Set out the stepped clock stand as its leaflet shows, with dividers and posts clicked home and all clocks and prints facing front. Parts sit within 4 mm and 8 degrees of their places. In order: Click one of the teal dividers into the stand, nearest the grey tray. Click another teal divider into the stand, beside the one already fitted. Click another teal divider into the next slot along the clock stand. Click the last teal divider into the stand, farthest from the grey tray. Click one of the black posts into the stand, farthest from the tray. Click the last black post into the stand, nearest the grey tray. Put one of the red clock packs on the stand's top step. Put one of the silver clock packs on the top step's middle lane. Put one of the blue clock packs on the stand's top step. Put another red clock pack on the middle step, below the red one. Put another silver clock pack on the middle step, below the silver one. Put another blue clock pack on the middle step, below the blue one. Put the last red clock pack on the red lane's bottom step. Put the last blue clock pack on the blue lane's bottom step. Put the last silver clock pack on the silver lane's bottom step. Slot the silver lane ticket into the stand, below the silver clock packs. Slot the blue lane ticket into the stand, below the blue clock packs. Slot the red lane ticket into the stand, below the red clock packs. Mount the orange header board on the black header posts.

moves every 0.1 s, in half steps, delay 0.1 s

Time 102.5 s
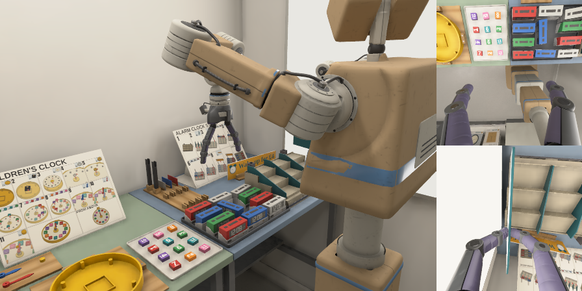C517 R607601633488596527430511430000t500493645i500507646e649525572 L499577481500600500571500571126t500575646i500426647e483499430

R500516494
hold
R500496496
hold
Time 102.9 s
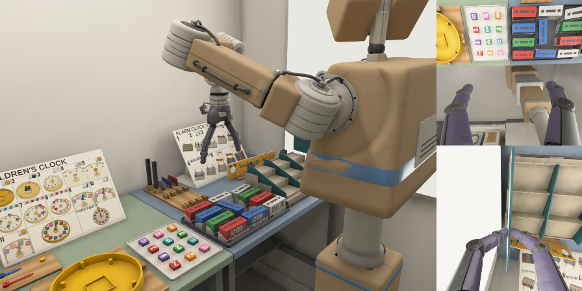C517 R607607633488595527430511430000t500493645i500507646e649528573 L499577481500600500571500571126t500575646i500426647e483499430

hold
hold
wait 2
R502500498
R502504500
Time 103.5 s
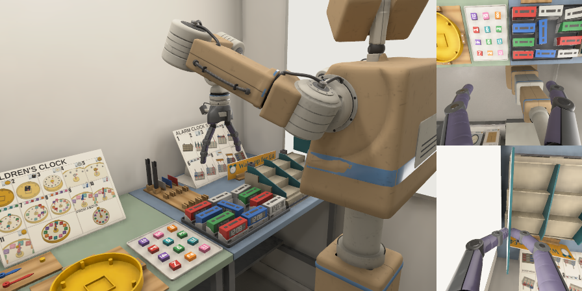C517 R607607633488595527430511430000t500493645i500507646e649528573 L499577481500600499571500571126t500575646i500426647e483499430

R500506500498500502500
R502504500
R502504498
R500504498500498500500
